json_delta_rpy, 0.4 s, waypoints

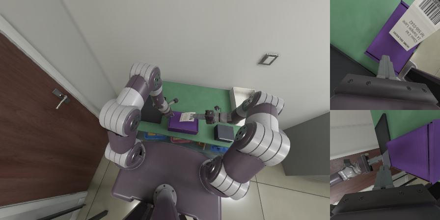R 411 -107 1027, 7 90 -43, -3 -43 -90, 0. L 412 56 976, 21 -36 -91, -87 -50 0, 0. Base. Camera 9 15 1710, 51 12 -85, 23 -97 0

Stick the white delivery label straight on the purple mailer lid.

{"right": {"position": {"x": 9.8, "y": 27.1, "z": -10.4}, "rotation": {"roll": 0.0, "pitch": 0.2, "yaw": 8.8}, "grip": 0.01}, "left": {"position": {"x": -0.8, "y": -0.3, "z": -0.6}, "rotation": {"roll": 0.0, "pitch": 0.1, "yaw": 0.0}}, "base": {"forward": 0.2, "left": 0.4, "turn_left": 0.0}}
